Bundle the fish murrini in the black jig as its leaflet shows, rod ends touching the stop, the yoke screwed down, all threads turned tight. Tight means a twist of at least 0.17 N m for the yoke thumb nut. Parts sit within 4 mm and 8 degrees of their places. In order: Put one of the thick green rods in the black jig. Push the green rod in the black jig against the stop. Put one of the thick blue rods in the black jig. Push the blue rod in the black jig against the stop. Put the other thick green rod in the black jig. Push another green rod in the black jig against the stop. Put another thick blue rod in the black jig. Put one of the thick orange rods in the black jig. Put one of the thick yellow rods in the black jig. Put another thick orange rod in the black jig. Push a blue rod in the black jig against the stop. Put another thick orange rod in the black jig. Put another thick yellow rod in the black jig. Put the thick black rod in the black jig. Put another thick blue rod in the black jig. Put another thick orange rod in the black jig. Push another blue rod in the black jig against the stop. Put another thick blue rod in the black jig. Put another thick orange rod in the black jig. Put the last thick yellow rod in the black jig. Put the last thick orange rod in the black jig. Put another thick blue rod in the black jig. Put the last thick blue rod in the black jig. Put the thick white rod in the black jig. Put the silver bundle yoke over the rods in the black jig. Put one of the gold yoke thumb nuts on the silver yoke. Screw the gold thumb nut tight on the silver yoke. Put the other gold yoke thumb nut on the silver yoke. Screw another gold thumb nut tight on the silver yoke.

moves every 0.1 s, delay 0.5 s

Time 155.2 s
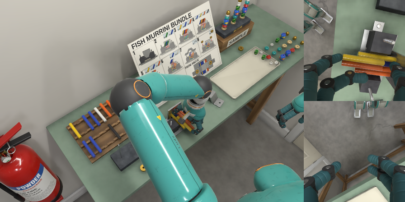C555 R616693363500600500401500489050t500466646i512533647m488533647e689643351 L535721376498600502429497570066t500576645i512470647m488515623e486621335

L465473496t500497500i500499500
L455484496499500499500
L451490495t500495502
L449493494499500500500t500496501i500499499
L448493494499500500500e478503472
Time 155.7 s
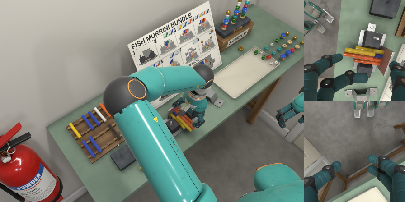C555 R617693363500600500401500489050t500466646i512533647m488533647e689643351 L533704375498600503429497570069t500579644i512470647m488515623e481612326

L448496494499500499500e481504474
L449499495
L450507495499500500500
L451513496
L454523496499500500500
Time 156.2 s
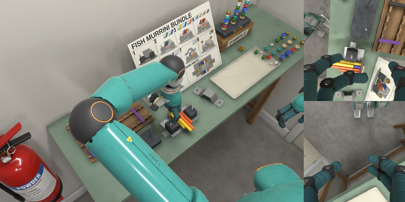C555 R616693363500600500401500489050t500466646i512533647m488533647e689643351 L506696373499600502429498570064t500573645i512469647m488515623e466614311

L460530496
L471538498
L483543499e500511509
L492539500
L498529500
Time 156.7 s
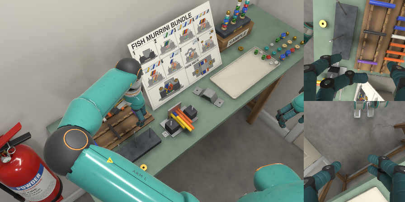C555 R616693363500600500401500489050t500466646i512533647m488533647e689643352 L478699371500600500429500570063t500572646i512469646m488515623e458620301

L500516500
L500504500
hold
hold
L501506500
